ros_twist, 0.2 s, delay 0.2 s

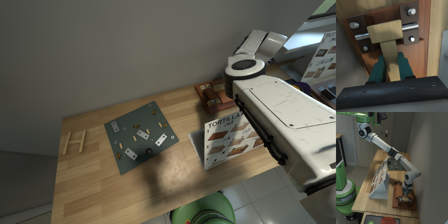R 823 -382 101, 0 1 -100, -100 0 0, 29. Base. Head -17 63. Camera 503 176 619, 43 -13 -89, -29 -96 0

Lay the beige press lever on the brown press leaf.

twist: {linear: {x: 0.001, y: 0.003, z: -0.019}, angular: {x: 0.00, y: 0.00, z: 0.00}}
gripper: {position: 0.018}
cmd_vel: {linear: {x: 0.000, y: 0.000}, angular: {z: 0.00}}
head: {pan: 0.00, tilt: 0.00}
